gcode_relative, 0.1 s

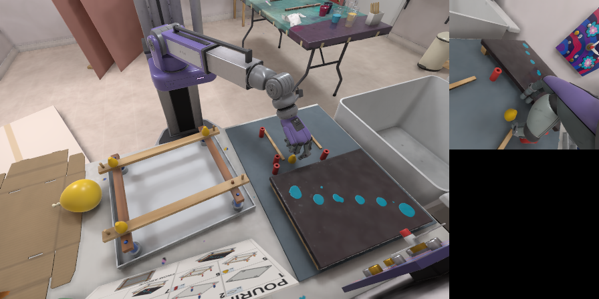R 776 294 71, 0 0 -100, 97 26 0, 47, tips 15 17 122, 24 79 123, 6 79 123, -9 31 79, -18 33 70. Base. Camera 1147 -75 639, -62 19 -76, 32 95 -3

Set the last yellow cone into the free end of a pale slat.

G91 G1 X0.9 Y-0.2 Z-7.2 A0.0 B0.0 C0.0 S42.9
M100 (thumb) -0.1 2.6 1.0
M100 (index) 0.0 -3.2 1.0
M100 (middle) 0.0 -3.7 0.5
